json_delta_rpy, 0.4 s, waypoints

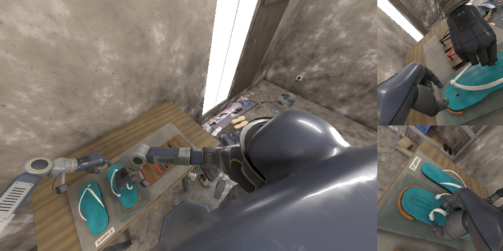R 388 113 887, 3 4 -100, 7 100 4, 12, tips 15 27 124, 15 66 125, 6 44 74, -10 40 66, -22 39 59. L 514 178 939, 1 -5 -100, -14 99 -5, 12, tips 15 -27 124, 15 -66 125, 6 -43 74, -10 -40 66, -21 -39 60. Base. Camera 96 -42 1576, 50 -35 -79, -58 -82 0

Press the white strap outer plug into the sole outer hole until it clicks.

{"right": {"position": {"x": -8.0, "y": 3.3, "z": -4.8}, "rotation": {"roll": -4.4, "pitch": -22.7, "yaw": -9.0}, "thumb": {"thumb_x": 0.0, "thumb_y": -0.1, "thumb_z": 0.0}, "index": {"index_x": -0.9, "index_y": -0.3, "index_z": 0.1}, "middle": {"middle_x": -0.4, "middle_y": -0.1, "middle_z": -0.5}, "ring": {"ring_x": 0.0, "ring_y": 0.0, "ring_z": -0.4}, "little": {"little_x": 0.2, "little_y": 0.0, "little_z": 0.0}}, "left": {"position": {"x": -0.3, "y": -0.1, "z": 0.2}, "thumb": {"thumb_x": 0.1, "thumb_y": -0.1, "thumb_z": 0.0}, "index": {"index_x": -0.2, "index_y": 0.3, "index_z": -0.1}, "middle": {"middle_x": 0.3, "middle_y": -0.3, "middle_z": -0.3}, "ring": {"ring_x": 0.0, "ring_y": -0.1, "ring_z": -0.4}, "little": {"little_x": 0.3, "little_y": 0.0, "little_z": 0.0}}, "base": {"forward": -0.1, "left": 0.0, "turn_left": 0.0}}
